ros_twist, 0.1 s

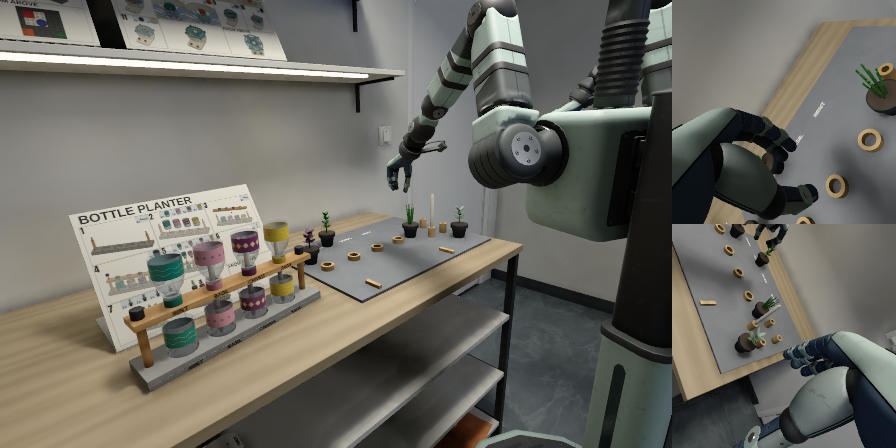R 388 -236 1132, 1 0 -100, 65 76 1, 81, tips 13 -10 103, 18 89 104, 3 90 105, -11 90 102. L 505 216 1018, 2 2 -100, -97 -26 -2, 34, tips 13 -16 104, 19 -63 105, 6 -63 105, -9 -34 56. Base. Camera -463 679 1218, 93 -24 -28, -27 -96 -5

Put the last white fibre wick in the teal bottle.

right_twist: {linear: {x: 0.003, y: -0.003, z: -0.001}, angular: {x: 0.00, y: 0.00, z: 0.00}}
right_gripper: {position: 0.081}
right_thumb: {thumb_x: 0.000, thumb_y: 0.000, thumb_z: 0.000}
right_index: {index_x: 0.000, index_y: 0.000, index_z: 0.000}
right_middle: {middle_x: 0.000, middle_y: 0.000, middle_z: 0.000}
right_ring: {ring_x: 0.000, ring_y: 0.000, ring_z: 0.000}
left_twist: {linear: {x: 0.108, y: -0.198, z: -0.022}, angular: {x: 0.02, y: 0.01, z: -0.41}}
left_gripper: {position: 0.034}
left_thumb: {thumb_x: 0.000, thumb_y: 0.000, thumb_z: 0.000}
left_index: {index_x: 0.000, index_y: 0.000, index_z: 0.000}
left_middle: {middle_x: 0.000, middle_y: 0.000, middle_z: 0.000}
left_ring: {ring_x: 0.000, ring_y: 0.000, ring_z: 0.000}
cmd_vel: {linear: {x: 0.000, y: 0.000}, angular: {z: 0.00}}
